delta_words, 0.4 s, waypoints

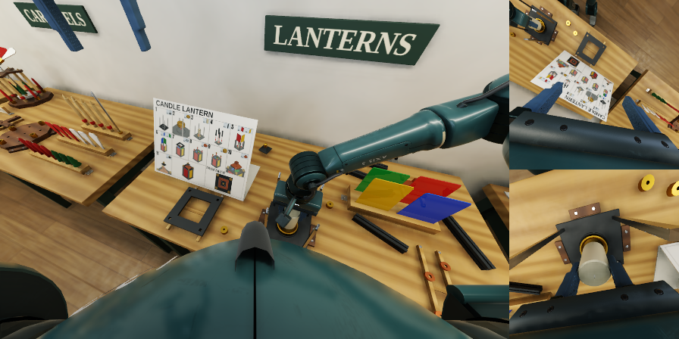R 108 461 234, 2 100 6, -94 0 34, 49. L -250 73 354, 0 100 0, -100 0 0, 110. Base. Head 0 49. Camera 565, 0 75 66, 100 0 0

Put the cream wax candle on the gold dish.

R left 1 down 8 near 1 close 10 L right 0 B500500500
